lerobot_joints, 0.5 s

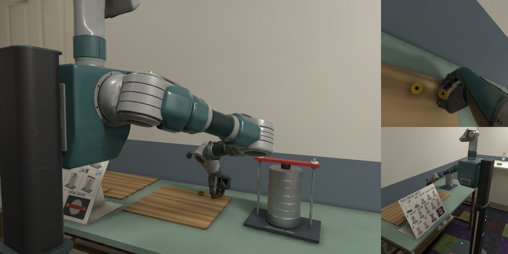R joints 72 30 -98 86 36 -64 86, 624 -68 24, 0 2 -100, 98 -19 0, 22, tips 14 24 125, 24 60 126, 6 62 125, -10 40 66, -21 39 59. Torso joints 717. Base. Camera -368 -553 416, 84 53 -10, 53 -85 2
{"j1.pos": 71.5, "j2.pos": 30.1, "j3.pos": -97.6, "j4.pos": 86.3, "j5.pos": 35.6, "j6.pos": -63.7, "j7.pos": 86.0, "grip.pos": 23, "thumb_x.pos": 14.1, "thumb_y.pos": 24.0, "thumb_z.pos": 124.7, "index_x.pos": 23.9, "index_y.pos": 60.0, "index_z.pos": 125.7, "middle_x.pos": 6.2, "middle_y.pos": 61.6, "middle_z.pos": 125.3, "ring_x.pos": -9.7, "ring_y.pos": 40.1, "ring_z.pos": 65.9, "little_x.pos": -20.9, "little_y.pos": 39.4, "little_z.pos": 59.1, "t1.pos": 717.2, "forward.pos": 0.0, "left.pos": 0.0, "turn_left.pos": 0.0}

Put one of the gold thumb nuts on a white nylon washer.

{"j1.pos": 72.0, "j2.pos": 30.6, "j3.pos": -97.3, "j4.pos": 87.4, "j5.pos": 35.9, "j6.pos": -64.6, "j7.pos": 85.9, "grip.pos": 4, "thumb_x.pos": 16.5, "thumb_y.pos": 44.7, "thumb_z.pos": 119.6, "index_x.pos": 22.9, "index_y.pos": 55.9, "index_z.pos": 123.2, "middle_x.pos": 6.3, "middle_y.pos": 54.4, "middle_z.pos": 122.3, "ring_x.pos": -9.7, "ring_y.pos": 40.0, "ring_z.pos": 60.6, "little_x.pos": -20.9, "little_y.pos": 39.5, "little_z.pos": 55.7, "t1.pos": 717.0, "forward.pos": 0.1, "left.pos": 0.2, "turn_left.pos": 0.0}
